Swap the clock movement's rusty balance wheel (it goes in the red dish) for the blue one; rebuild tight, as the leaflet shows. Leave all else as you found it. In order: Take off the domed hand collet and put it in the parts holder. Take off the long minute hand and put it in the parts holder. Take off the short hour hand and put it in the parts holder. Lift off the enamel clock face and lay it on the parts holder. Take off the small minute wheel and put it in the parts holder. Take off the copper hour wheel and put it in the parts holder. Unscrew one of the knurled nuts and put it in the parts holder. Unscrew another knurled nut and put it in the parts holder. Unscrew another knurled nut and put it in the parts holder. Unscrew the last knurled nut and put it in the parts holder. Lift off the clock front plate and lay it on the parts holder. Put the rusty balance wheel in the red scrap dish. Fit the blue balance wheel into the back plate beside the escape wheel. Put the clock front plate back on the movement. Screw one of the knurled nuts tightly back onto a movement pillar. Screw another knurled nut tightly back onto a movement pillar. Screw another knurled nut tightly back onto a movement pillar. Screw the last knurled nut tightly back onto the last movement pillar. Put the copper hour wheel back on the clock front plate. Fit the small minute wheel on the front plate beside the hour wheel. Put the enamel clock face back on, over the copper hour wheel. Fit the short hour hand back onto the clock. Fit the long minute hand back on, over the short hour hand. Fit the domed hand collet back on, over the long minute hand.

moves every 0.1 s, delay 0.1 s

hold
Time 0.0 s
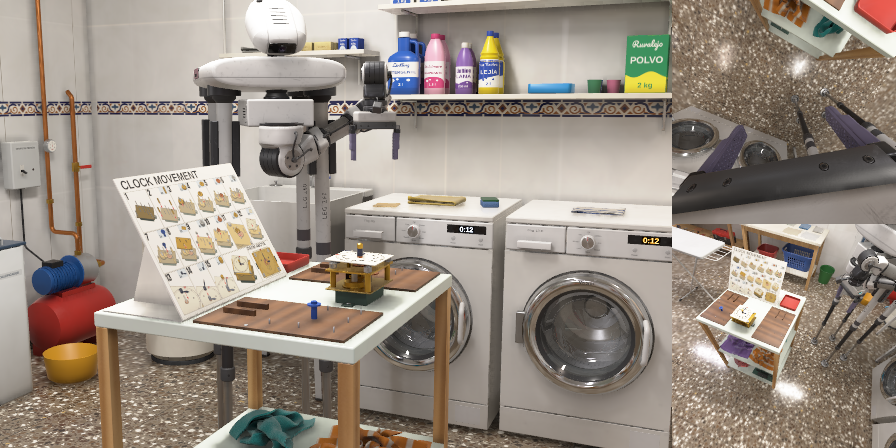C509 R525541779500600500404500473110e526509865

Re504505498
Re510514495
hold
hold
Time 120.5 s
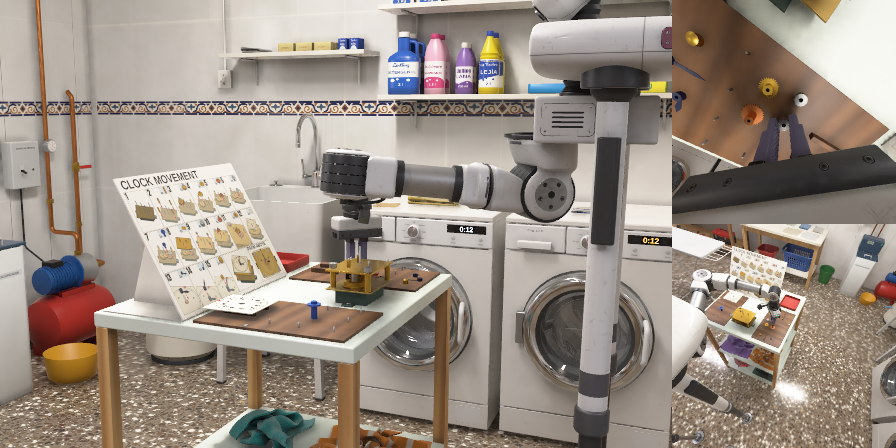C509 R514600686500600500404500471015e506534597

R500503500500514500500
hold
R500500500500501500500
hold
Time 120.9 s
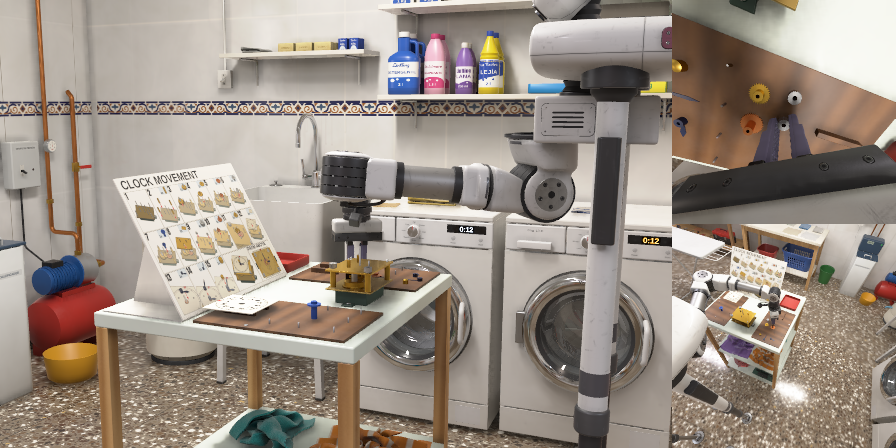C509 R514601686500600500401500484015e506535597

hold
R500500500500500500510
hold
hold
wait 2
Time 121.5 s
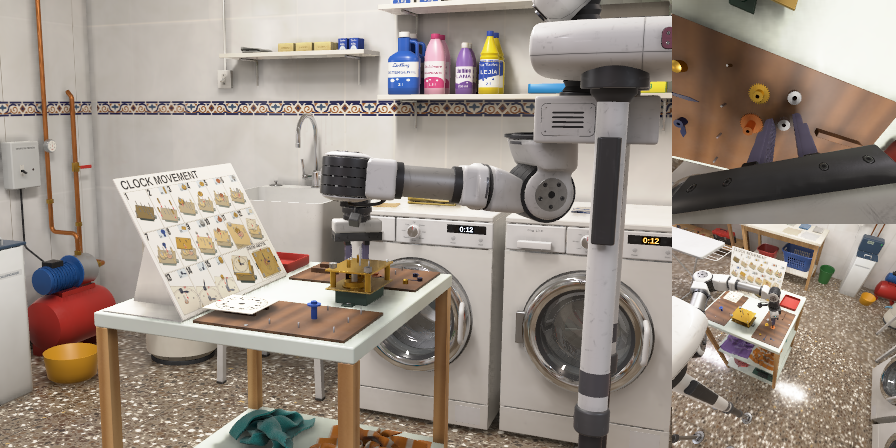C509 R514601686500600500401500484025e506535597

hold
R500493500500507500500
R500484499500516500500
R499468497500528500500
R498455492500537500500
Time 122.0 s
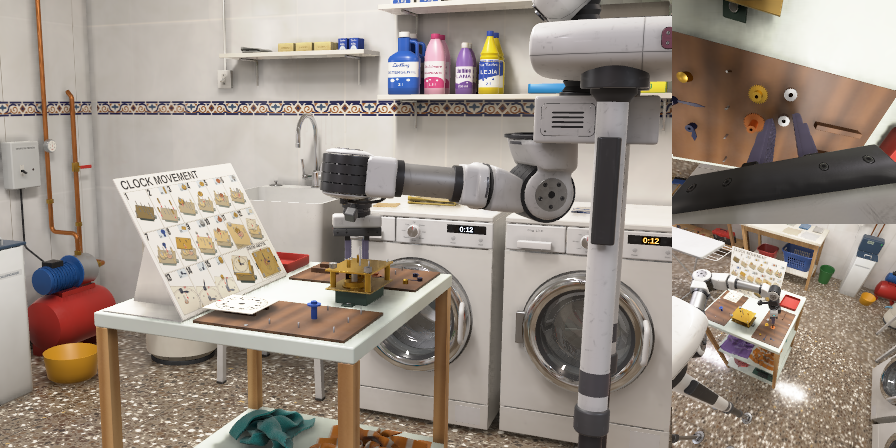C509 R514595686500600500400500505025e507532596

R494451477500541500500e505485476
R491457461500542500500
R487473447500542499500
R485488440499543499500
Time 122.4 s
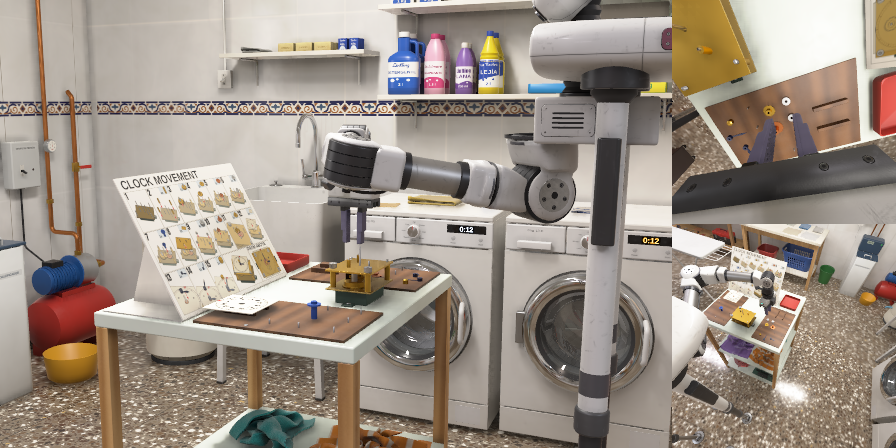C509 R510578672500600501420499560025e510527581

R484498436499543499500
R484501436500543500500
R484501437500542500500e528505443
R485501441499542500500e530499449
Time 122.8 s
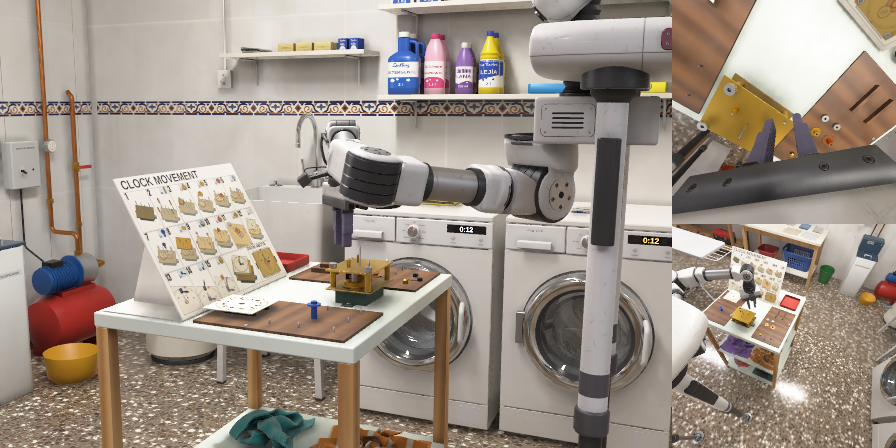C509 R504577646500600502469498595025e519532558

R489501454499542500500
R493501470499543500500
R496504486499543500500e508498490
R498507495500543500500e504493497
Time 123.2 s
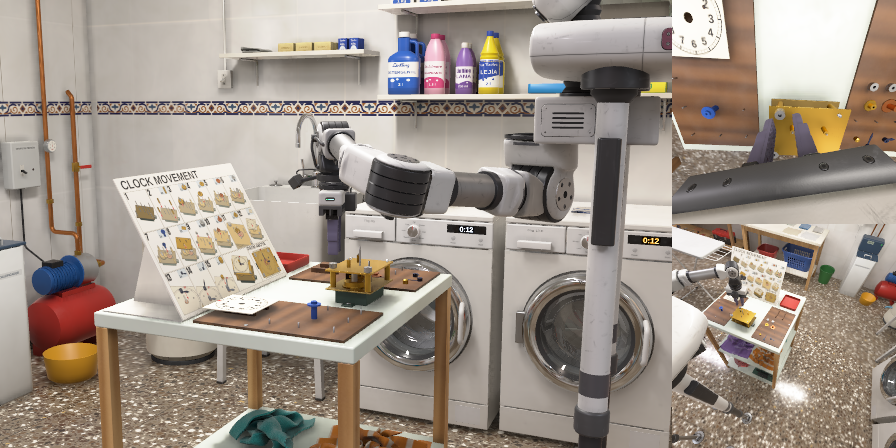C509 R501578632500600501528499596025e527533547

R499513499500542500500
R500517500500541500500
R500516501500533500500
R500510500500523500475
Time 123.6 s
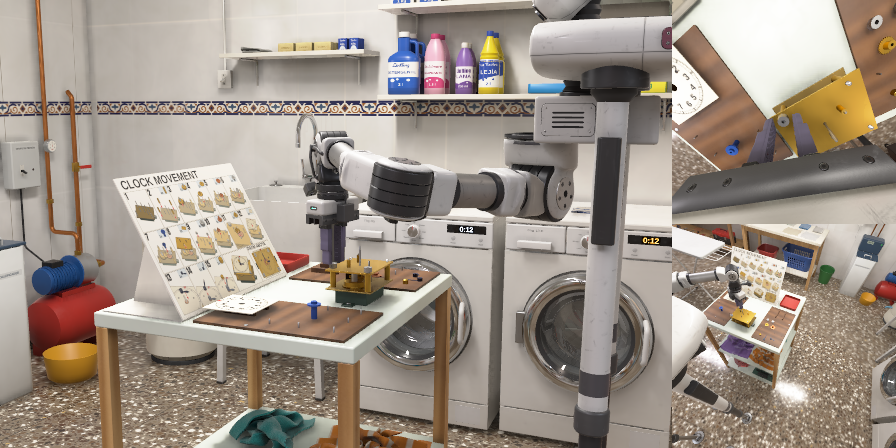C509 R500584632500600501577499564025e527536546

R500504500500512500500
R500501500
hold
hold
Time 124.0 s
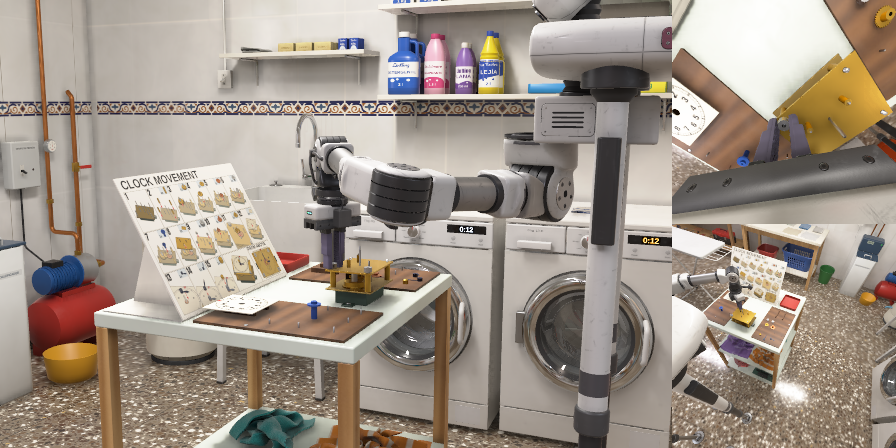C509 R500584632500600501581499559015e527537546

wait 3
R501500500500477500500
R501500500500453500500
R501500500500440500500
R501500500500439500500
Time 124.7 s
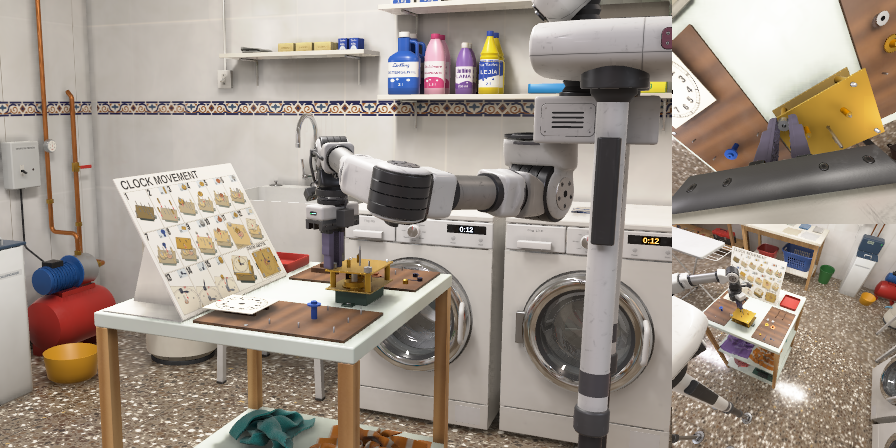C509 R500584632500600501550499586014e527534546

R501500500500439500500
R501500500500439500500
R501500500500439500500
R500500500500440500500
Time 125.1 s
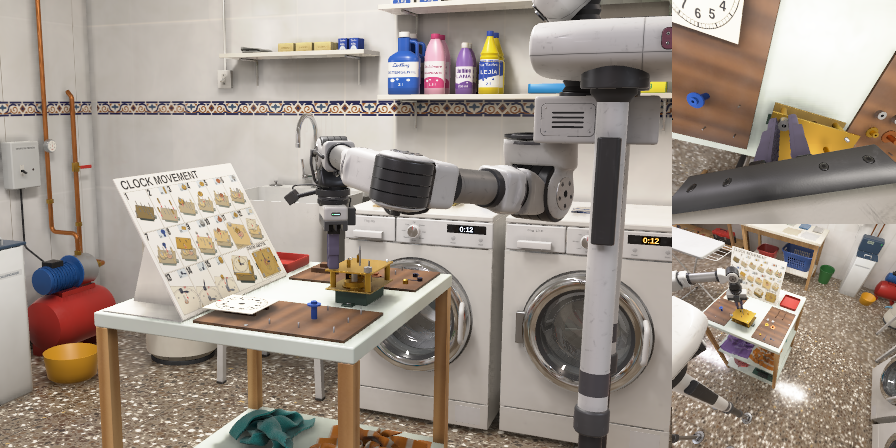C509 R500584632500600501467499594014e528529546

R500500500500440499500
R500500500500439499500
R500500500500439500500
R500500500500439500500
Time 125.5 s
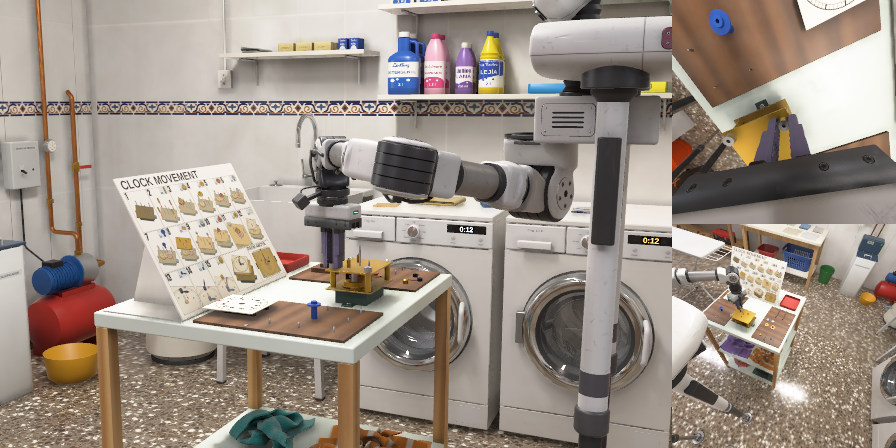C509 R501584632500600501407500537014e529524546

R500500500500440500500
R500500500500440500500
R500500500500439500500
R500499500500439500500
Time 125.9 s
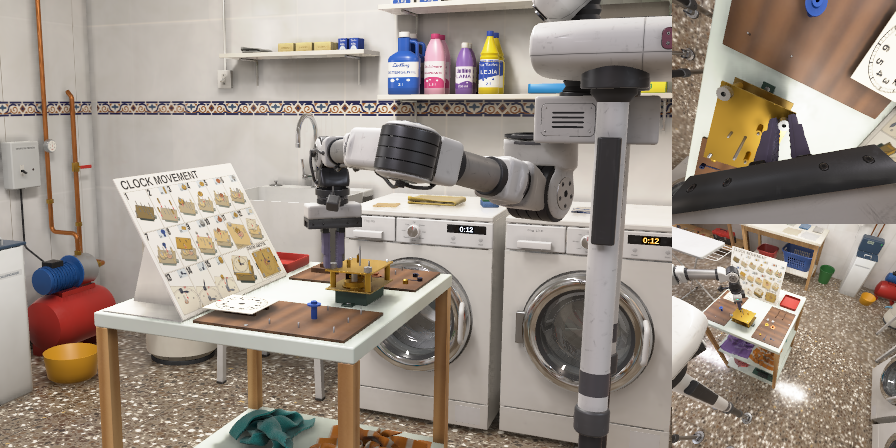C509 R501585632500600501411501454014e530518547

R500499500500439500500
R500499500500439500500e501496501
R500499500500439500500e499504500
R500499500500440500500
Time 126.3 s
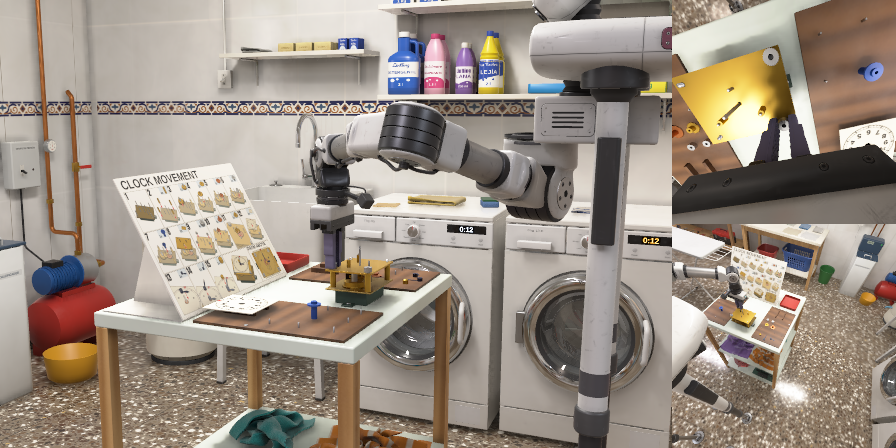C509 R501585632500600501477501403014e531515547

R500499500500440500500e500500500
R500499500500439500500e499502500
R500499500500439500500
R500499500500439500500e500500500
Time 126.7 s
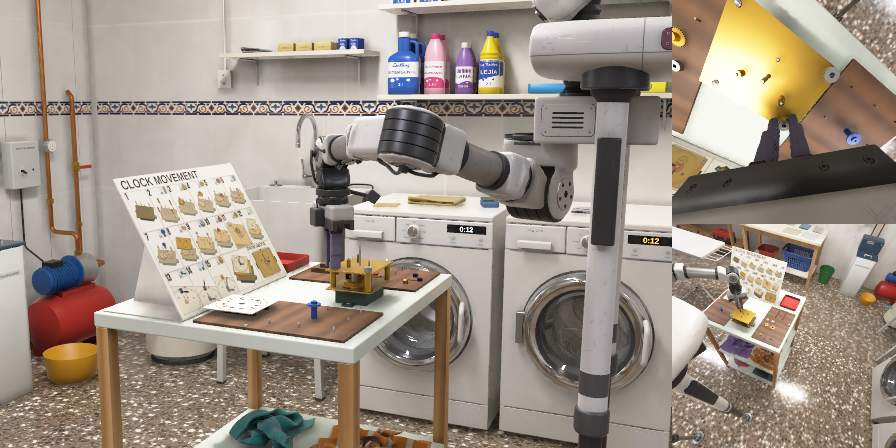C509 R501585632500600501559501419014e531514548

R500499500500440500500e499502501
R500499500500444500510
R500499500500463500507
R500499500500488500500
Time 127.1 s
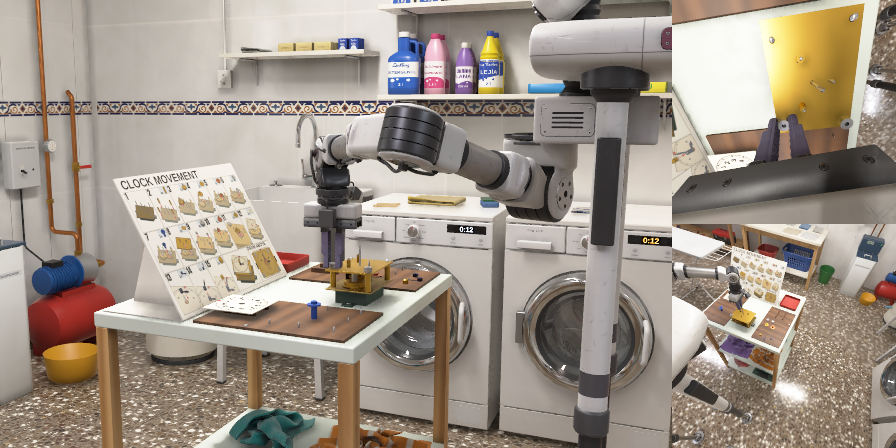C509 R501585632500600500599500486014e532512548

R500499500500521500500
R500500500500547500500
R500501500500560500500e495521496
R500501500500562500500
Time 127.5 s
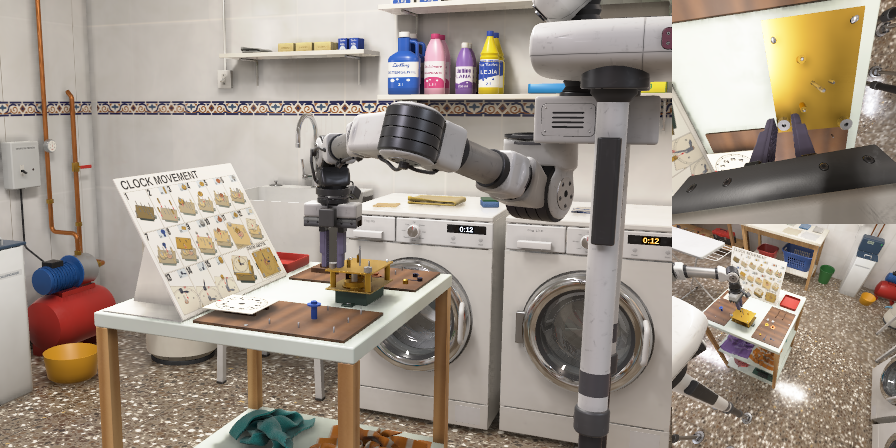C509 R501584632500600501587500451021e531517547

R500500500500562500500
R500500500500562500500
R501500500500562500500
R500500500500562500500
